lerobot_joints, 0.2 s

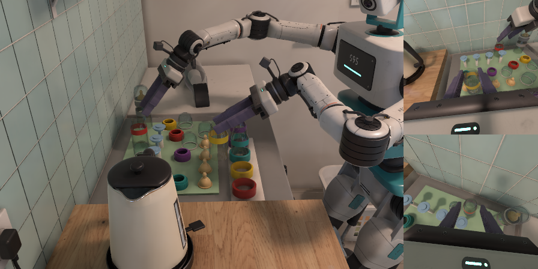R joints 100 25 -100 61 -102 56 38, 756 -186 150, 63 5 -77, 7 -100 -1, 58. L joints 85 31 -83 123 -149 86 81, 556 51 181, 85 -14 -51, -16 -99 0, 44. Torso joints 326. Base. Camera 738 1024 679, -12 -87 -47, -99 16 -4
{"right_j1.pos": 100.3, "right_j2.pos": 25.1, "right_j3.pos": -100.2, "right_j4.pos": 61.1, "right_j5.pos": -101.9, "right_j6.pos": 56.4, "right_j7.pos": 38.1, "right_grip.pos": 46, "left_j1.pos": 85.4, "left_j2.pos": 31.4, "left_j3.pos": -82.7, "left_j4.pos": 123.1, "left_j5.pos": -149.3, "left_j6.pos": 86.4, "left_j7.pos": 80.6, "left_grip.pos": 34, "t1.pos": 326.0, "forward.pos": 0.0, "left.pos": 0.0, "turn_left.pos": 0.0}

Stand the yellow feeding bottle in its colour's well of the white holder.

{"right_j1.pos": 99.9, "right_j2.pos": 24.5, "right_j3.pos": -100.0, "right_j4.pos": 59.4, "right_j5.pos": -101.9, "right_j6.pos": 55.7, "right_j7.pos": 37.2, "right_grip.pos": 46, "left_j1.pos": 84.3, "left_j2.pos": 30.2, "left_j3.pos": -84.0, "left_j4.pos": 132.2, "left_j5.pos": -150.8, "left_j6.pos": 95.9, "left_j7.pos": 87.0, "left_grip.pos": 28, "t1.pos": 325.9, "forward.pos": 0.0, "left.pos": 0.0, "turn_left.pos": 0.0}
